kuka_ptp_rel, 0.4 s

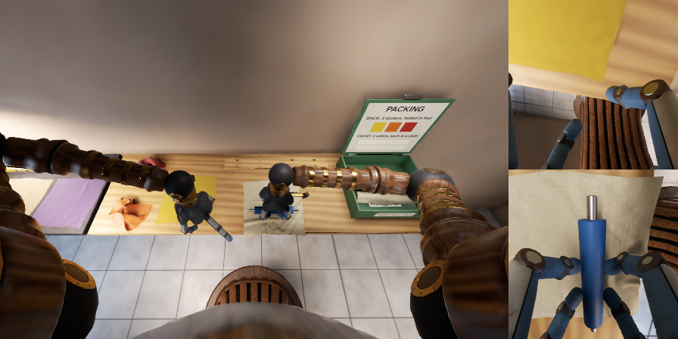R joints 47 61 -116 125 -129 88 131, 440 -86 57, 0 0 -100, -70 71 0, 48, tips 0 -35 176, 32 0 176, 0 33 175, -33 -1 175. L joints 55 87 -131 139 -125 67 59, 381 214 98, -1 0 -100, 83 -56 0, 56, tips 0 38 179, 145 0 159, 0 -37 178, -147 0 157. Torso joints 459. Base. Head 0 56. Camera 108 1 871, 56 0 -83, 0 -100 0

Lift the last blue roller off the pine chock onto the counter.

R: PTP_REL {A1 0.48, A2 -0.77, A3 -1.99, A4 -0.98, A5 -1.70, A6 -1.37, A7 -0.16}
R: GRIP(32.9)
L: GRIP(55.8)
